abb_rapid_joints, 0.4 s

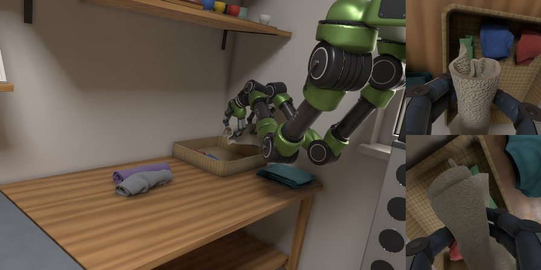R joints 5 21 110 -9 -83 -166, 636 -290 178, 16 1 -99, -92 37 -14, 14, tips 0 -15 145, 12 15 146, -12 17 146. L joints -36 34 88 -21 -77 -144, 635 -135 180, 15 -16 -98, 99 3 15, 16, tips 0 17 145, 12 -15 146, -12 -16 146. Torso joints 588. Base. Camera -291 1149 533, 63 -74 -23, -73 -67 13
T_ROB_R: MoveAbsJ [5.5,21.3,109.8,-9.4,-83.3,-165.7], vmax, fine, tool0;
T_ROB_R: g_MoveTo 13.9;
T_ROB_R: Set_thumb [0.0,-14.9,144.5];
T_ROB_R: Set_index [11.5,15.2,145.9];
T_ROB_R: Set_middle [-11.5,17.1,145.8];
T_ROB_L: MoveAbsJ [-35.6,33.9,88.1,-21.4,-76.8,-143.6], vmax, fine, tool0;
T_ROB_L: g_MoveTo 15.5;
T_ROB_L: Set_thumb [0.0,16.9,145.0];
T_ROB_L: Set_index [11.5,-15.1,145.7];
T_ROB_L: Set_middle [-11.5,-16.4,146.0];
Set_torso [587.9];
Set_base [0.0,0.0,0.0];

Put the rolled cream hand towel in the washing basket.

T_ROB_R: MoveAbsJ [8.3,28.0,96.3,-7.6,-72.4,-165.9], vmax, fine, tool0;
T_ROB_R: g_MoveTo 0.3;
T_ROB_R: Set_thumb [0.0,-10.4,142.7];
T_ROB_R: Set_index [11.5,11.2,144.0];
T_ROB_R: Set_middle [-11.5,12.3,144.2];
T_ROB_L: MoveAbsJ [-34.8,42.5,69.7,-24.0,-63.8,-138.9], vmax, fine, tool0;
T_ROB_L: g_MoveTo 0.8;
T_ROB_L: Set_thumb [0.0,9.7,142.5];
T_ROB_L: Set_index [11.5,-11.0,144.0];
T_ROB_L: Set_middle [-11.5,-11.0,144.3];
